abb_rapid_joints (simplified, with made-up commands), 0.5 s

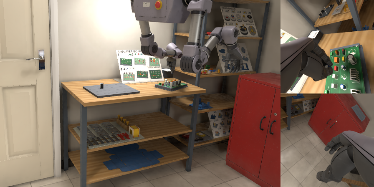R joints -15 3 140 0 -100 0, 313 -288 283, -21 -5 -98, 98 0 -21, 60, tips 15 9 125, 24 84 126, 5 84 125, -14 85 122, -36 84 110. L joints 14 -1 72 -28 -56 44, 562 322 142, 3 3 -100, -82 -57 -4, 3, tips 15 -37 124, 21 -54 125, 5 -57 125, -12 -43 56, -28 -40 51. Torso joints 659. Base. Camera -1207 -1046 564, 69 67 -27, 71 -70 6
T_ROB_R: MoveAbsJ [-15.0,2.9,139.9,-0.3,-100.0,0.0], v10, fine, tool0;
T_ROB_R: g_MoveTo 60.0;
T_ROB_R: Set_thumb [15.3,9.2,124.6];
T_ROB_R: Set_index [23.9,84.2,125.7];
T_ROB_R: Set_middle [5.0,84.2,125.3];
T_ROB_R: Set_ring [-14.2,84.8,121.7];
T_ROB_R: Set_little [-35.9,84.4,109.5];
T_ROB_L: MoveAbsJ [14.3,-1.3,72.1,-27.9,-55.9,44.0], v10, fine, tool0;
T_ROB_L: g_MoveTo 3.1;
T_ROB_L: Set_thumb [15.1,-37.2,123.7];
T_ROB_L: Set_index [21.0,-53.8,125.3];
T_ROB_L: Set_middle [5.0,-56.9,125.1];
T_ROB_L: Set_ring [-11.8,-43.1,56.0];
T_ROB_L: Set_little [-27.8,-40.2,51.1];
Set_torso [658.5];
Set_base [0.0,0.0,0.0];

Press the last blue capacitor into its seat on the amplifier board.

T_ROB_R: MoveAbsJ [-14.9,2.6,139.9,-0.5,-100.0,-0.2], v10, fine, tool0;
T_ROB_R: g_MoveTo 60.2;
T_ROB_R: Set_thumb [15.4,8.8,124.5];
T_ROB_R: Set_index [24.0,84.4,125.7];
T_ROB_R: Set_middle [5.0,83.7,125.3];
T_ROB_R: Set_ring [-14.6,85.5,121.7];
T_ROB_R: Set_little [-35.8,84.3,109.7];
T_ROB_L: MoveAbsJ [15.0,-1.1,64.6,-30.1,-50.0,48.0], v80, fine, tool0;
T_ROB_L: g_MoveTo 0.0;
T_ROB_L: Set_thumb [16.4,-54.1,117.1];
T_ROB_L: Set_index [20.1,-45.0,121.9];
T_ROB_L: Set_middle [5.0,-46.9,120.2];
T_ROB_L: Set_ring [-11.7,-43.2,56.0];
T_ROB_L: Set_little [-27.6,-40.3,51.1];
Set_base [0.3,-0.2,0.0];
